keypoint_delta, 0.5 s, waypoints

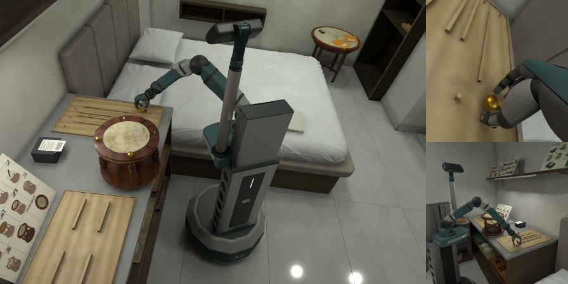R -319 1243 1475, 0 100 0, -89 0 46, 26, tips 15 19 125, 15 75 125, 6 44 74. Base. Camera 2048, 8 71 70, 99 -11 0

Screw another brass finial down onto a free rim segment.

R500500500491501504509501495t500509500i500493500m499500501 B500500500
